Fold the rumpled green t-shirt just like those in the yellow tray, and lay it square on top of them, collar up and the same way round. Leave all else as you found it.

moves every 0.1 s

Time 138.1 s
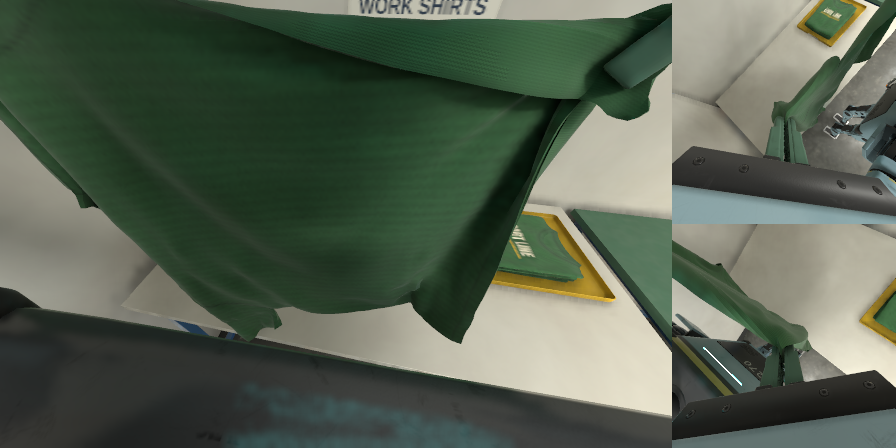C546 R543509292459588523576520561004e619515267 L412488313542581540533527410003e364511268 E509546

R500516501499500500500 L500516501
R501524504 L501524505
R501528507 L502528507
R502527508500501499500 L502527508501501501500
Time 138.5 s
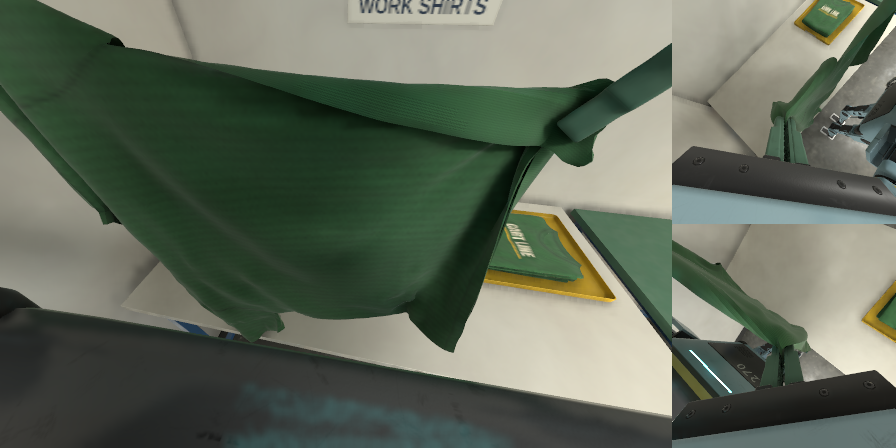C546 R543520295459588523577520561004e622521267 L413499315543582538533525409003e361518267 E509546

R503525511 L502525511502501502500
R505523513501502500500 L503522513502500502500
R506522515501502500500e507513495 L505521515502500502500
R508521517501502499500e506511496 L507520517502501502500
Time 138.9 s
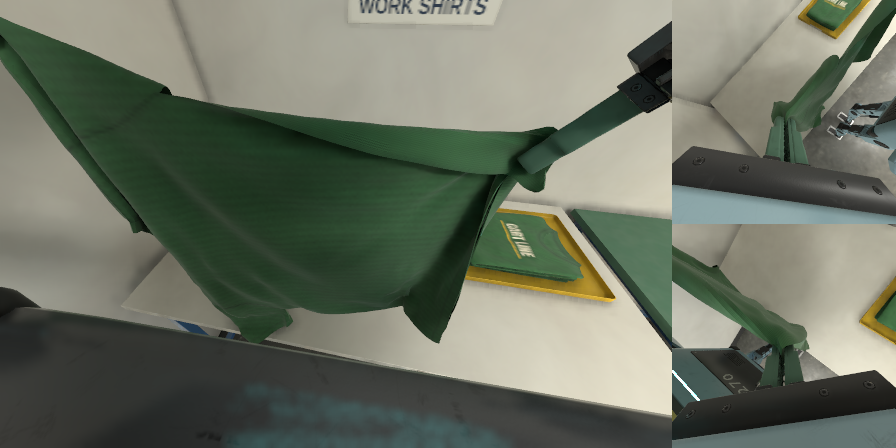C546 R545530301460588525578519559004e625528266 L415509322541582541532529410003e359524266 E509546

R509520519e505512497 L508520519502501502500
R509521521500502500500 L509521521502500503500
R510518522501502500500 L510518521503500503500
R511519522501502499500 L510519522502501502500
